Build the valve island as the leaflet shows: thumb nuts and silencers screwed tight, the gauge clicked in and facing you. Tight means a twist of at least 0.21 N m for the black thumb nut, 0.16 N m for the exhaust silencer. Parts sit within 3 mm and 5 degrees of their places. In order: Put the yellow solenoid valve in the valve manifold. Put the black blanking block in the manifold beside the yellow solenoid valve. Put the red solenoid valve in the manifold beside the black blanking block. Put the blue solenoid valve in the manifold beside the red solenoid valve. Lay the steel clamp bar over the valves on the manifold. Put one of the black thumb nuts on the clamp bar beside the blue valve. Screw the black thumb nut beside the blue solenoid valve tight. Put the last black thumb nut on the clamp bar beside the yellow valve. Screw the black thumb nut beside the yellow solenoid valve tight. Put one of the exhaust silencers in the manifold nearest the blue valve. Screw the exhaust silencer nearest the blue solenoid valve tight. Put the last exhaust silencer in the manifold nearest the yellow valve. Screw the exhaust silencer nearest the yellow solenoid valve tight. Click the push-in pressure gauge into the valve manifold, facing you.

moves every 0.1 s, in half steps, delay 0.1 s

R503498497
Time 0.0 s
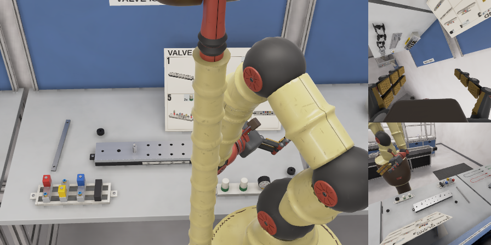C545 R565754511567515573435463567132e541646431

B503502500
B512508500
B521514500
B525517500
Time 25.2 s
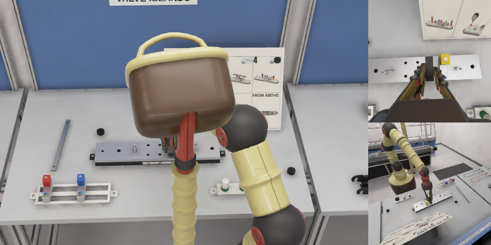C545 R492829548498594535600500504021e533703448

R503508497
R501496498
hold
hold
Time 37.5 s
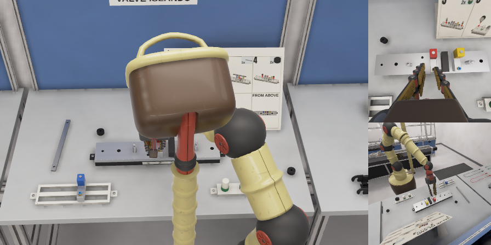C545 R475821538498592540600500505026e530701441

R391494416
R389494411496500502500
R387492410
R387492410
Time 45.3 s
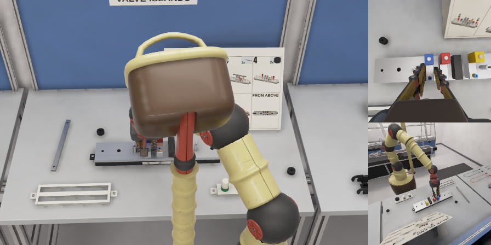C545 R472829546499593537600500504026e524705452

hold
hold
R502488494
R501474490500498500500
R497450482501490498500
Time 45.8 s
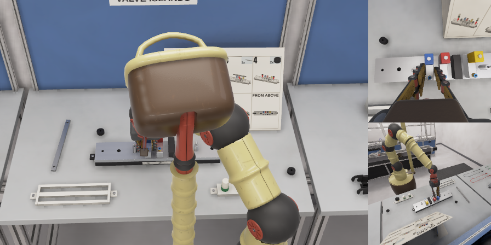C545 R472827546499593537600500504026e525704451

R491434477500476494510
R466438484500446484500
R438458502502416476500
R409486520503398469500
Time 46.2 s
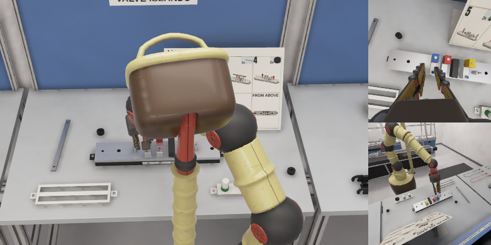C545 R465816543495593536591490539029e526701447

R395502532504394467500
R388508534503392469500
R391506533501392467500
R391504533500390469500
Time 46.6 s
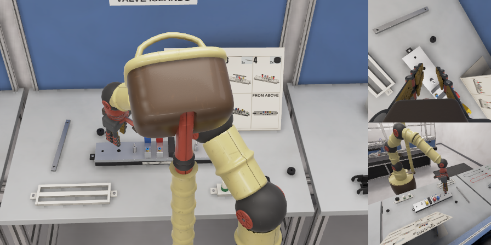C545 R442818551492594532535473590036e512706459

R391506533500390469500
R392508532498392472500
R396508530495394472500
R406506528492404478500
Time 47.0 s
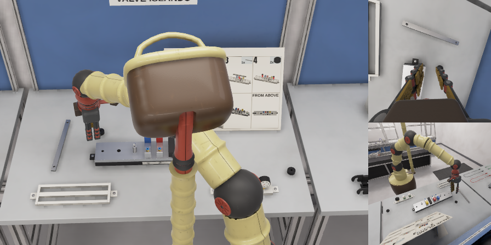C545 R419820558493597522457477587036e495718472

R417504524491414482500
R428502520492422485500
R445504516492434488500
R460506511491446492500
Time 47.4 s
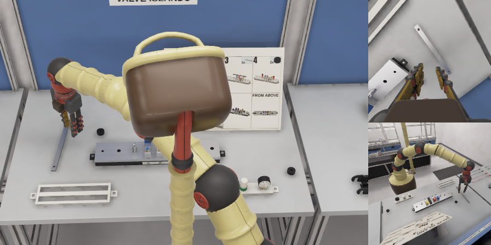C545 R403822563496599511415491551036e482735483

R468504510492452494500
R468502510492452494500
R469510508491454495500
R476522506491458495500
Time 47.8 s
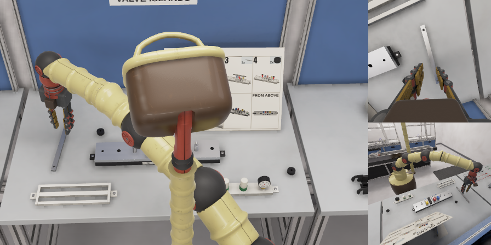C545 R396823565499600503402498520036e473752490

R489526501494468498500
R500518497
R507504495
hold
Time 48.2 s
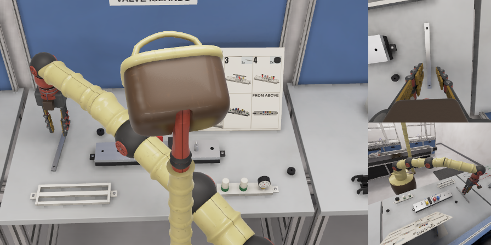C545 R394828566500600500400500506036e470761493

R507500495500500500500
hold
R505500494
R508500494
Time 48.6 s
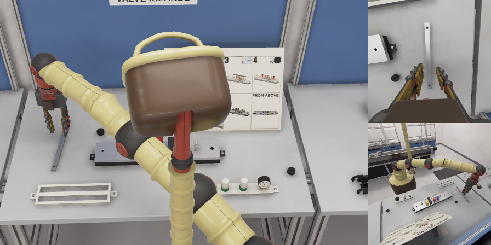C545 R393828567500600500400500506036e470763493

R510510495
R508526496e494538508
R507540498
R508544496
